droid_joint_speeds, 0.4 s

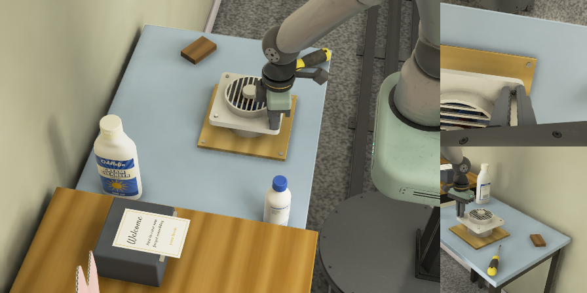R joints -68 27 -56 137 42 35 145, 363 108 825, 0 0 -100, -23 97 0, 8. Torso joints 450. Camera 278 1111 1932, 13 -63 -77, -98 -20 0

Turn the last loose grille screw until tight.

[0.40, -0.20, 0.49, 0.00, -0.45, -0.16, -1.56, 0.80, 0.000]
